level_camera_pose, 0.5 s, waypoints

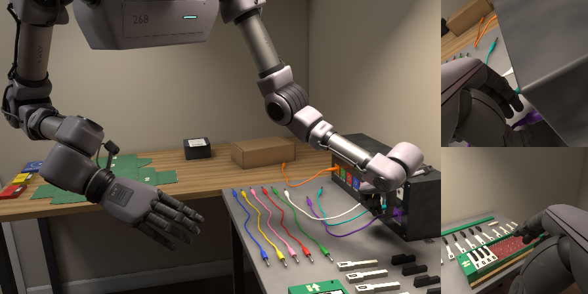R -104 344 676, 58 75 33, 68 -21 -71, 96, tips 15 -12 123, 26 105 124, 5 106 125, -16 106 122, -40 102 103. L 420 527 1006, 9 100 2, 26 0 -97, 25, tips 15 -27 125, 22 -67 125, 5 -67 125, -11 -40 66, -27 -37 59. Base. Camera 596, -2 29 96, 100 6 0
R474586419558575533568479429096t500500500i500500500m500500500r500500500l500500500 L605632501509600502526500403025t500500500i500500500m500500500r500500500l500500500 B500500500

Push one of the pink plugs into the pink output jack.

L599625501509600502518500402022t500499500m500501500
